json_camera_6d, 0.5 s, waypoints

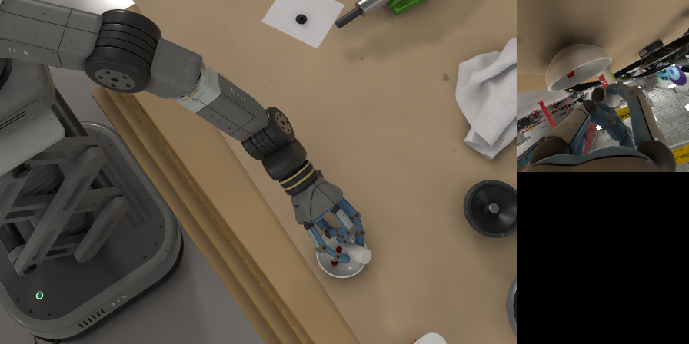R 147 122 1271, 59 79 15, 44 -16 -88, 0, tips 0 23 80, 17 0 125, 0 -5 96, -17 0 125. Camera 2084, 0 -36 -93
{"arm": {"position": [0.147, 0.122, 1.271], "rotation": [0.677, -0.587, 0.445, 0.443, -0.158, -0.883], "gripper": 0.000, "thumb": [0.000, 0.023, 0.080], "index": [0.017, 0.000, 0.125], "middle": [0.000, -0.005, 0.096], "ring": [-0.017, 0.000, 0.125]}}

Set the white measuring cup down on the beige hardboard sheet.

{"arm": {"position": [0.143, 0.105, 1.270], "rotation": [0.333, -0.425, 0.842, 0.744, -0.430, -0.511], "gripper": 0.000, "thumb": [0.000, 0.024, 0.086], "index": [-0.001, 0.000, 0.116], "middle": [0.000, -0.012, 0.085], "ring": [0.000, 0.000, 0.116]}}
